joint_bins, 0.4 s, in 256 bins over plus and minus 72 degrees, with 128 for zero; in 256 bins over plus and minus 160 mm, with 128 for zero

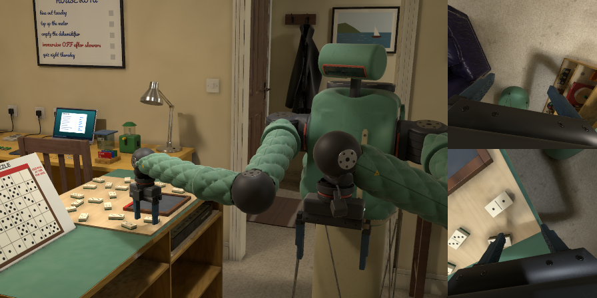R joints 84 -10 95 129 99 89 75, 405 -641 51, 0 0 -100, 25 97 0, 74. L joints 78 21 -58 84 74 -116 56, 873 54 242, 0 0 -100, 0 -100 0, 110. Torso joints 561. Base. Camera 1747 164 652, -91 -35 -22, -36 93 1

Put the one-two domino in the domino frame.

129 128 127 128 127 128 128 172 128 128 128 128 128 128 128 255 128 128 128 128
